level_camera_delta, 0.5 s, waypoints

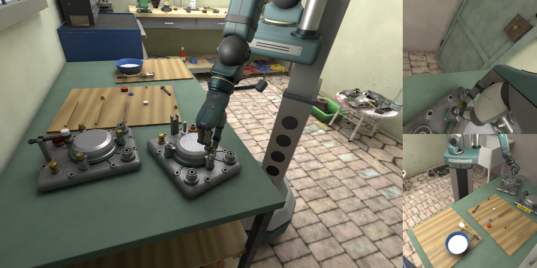R 44 346 418, 7 100 -5, -60 0 -80, 2, tips 18 34 124, 17 56 125, 7 45 63. Base. Camera 1251, 3 59 81, 100 -6 0

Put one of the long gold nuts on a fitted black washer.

R499512500500500500498t502513496i502488495m500500501 B500500500
